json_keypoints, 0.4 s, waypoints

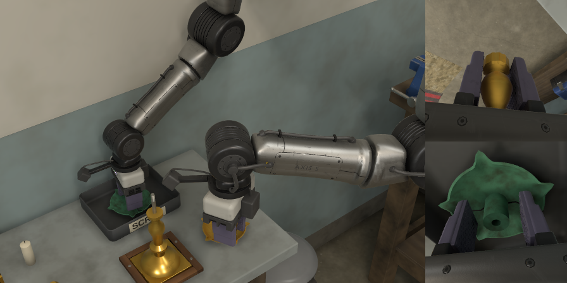R 378 -294 833, 2 0 -100, -16 -99 0, 50. L 381 112 1058, 0 0 -100, -88 -47 0, 29. Base. Camera 792 653 1769, -46 -65 -61, -81 59 -2
{"right": {"points": [374.8, -293.8, 953.1, 383.3, -259.7, 833.1, 372.1, -328.9, 833.1]}, "left": {"points": [381.4, 111.9, 1178.3, 359.8, 100.2, 1058.4, 402.9, 122.9, 1058.3]}, "base": [0.0, 0.0, 0.000]}

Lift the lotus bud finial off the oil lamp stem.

{"right": {"points": [370.5, -287.5, 995.2, 378.9, -252.4, 875.3, 367.6, -323.5, 875.3]}, "left": {"points": [381.4, 112.1, 1178.8, 372.7, 107.1, 1058.8, 390.4, 116.5, 1058.8]}, "base": [-0.1, 0.0, 0.000]}
